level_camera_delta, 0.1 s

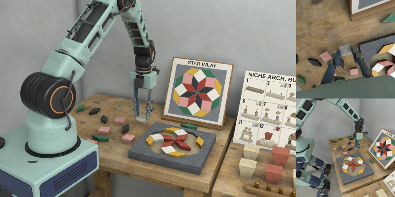R -10 591 1308, 0 100 0, 91 0 -41, 40. Base. Camera 652, 1 37 93, 100 -2 0

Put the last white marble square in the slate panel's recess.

R525476471500511500496 B500500500
